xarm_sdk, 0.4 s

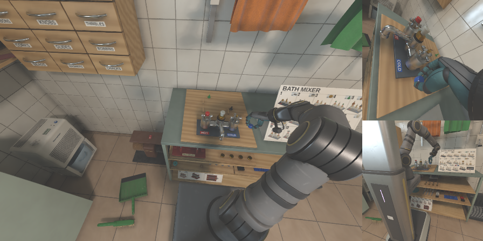R 453 -152 868, 0 0 -100, 73 69 0, 14, tips 14 27 103, 17 53 105, 4 54 105. Base. Camera 16 165 1405, 63 6 -77, 9 -100 0
arm.set_servo_cartesian([453.2, -151.9, 868.4, 180.0, 0.3, 133.4])
arm.set_gripper_position(144)
arm.move_thumb(13.7, 27.3, 103.5)
arm.move_index(17.4, 53.5, 104.5)
arm.move_middle(3.5, 53.6, 105.0)
base.move(0.0, 0.0, 0.0)

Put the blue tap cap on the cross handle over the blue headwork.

arm.set_servo_cartesian([479.2, -94.1, 934.7, 180.0, 0.3, 129.7])
arm.set_gripper_position(0)
arm.move_thumb(13.3, 42.8, 98.0)
arm.move_index(16.9, 42.5, 100.9)
arm.move_middle(3.5, 46.1, 101.5)
base.move(0.1, 0.1, 0.0)
